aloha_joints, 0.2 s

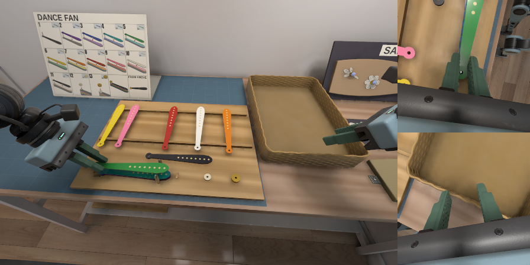R joints 7 115 20 125 -81 41 12, 489 -310 121, 42 29 -86, 56 -83 -1, 39. L joints 102 76 -72 123 -74 71 -46, 415 265 64, 0 -48 -88, -100 0 0, 13. Torso joints 335. Base. Camera 215 4 432, 65 4 -76, 6 -100 0
[1.788, 1.323, -1.254, 2.152, -1.292, 1.245, -0.809, 0.12, 0.115, 2.011, 0.353, 2.187, -1.416, 0.716, 0.210, 0.36, 0.335, 0.000, 0.000, 0.000]

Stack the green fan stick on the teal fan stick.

[1.777, 1.322, -1.259, 2.150, -1.300, 1.235, -0.813, 0.09, 0.115, 2.011, 0.353, 2.187, -1.416, 0.716, 0.210, 0.36, 0.335, 0.000, 0.000, 0.000]
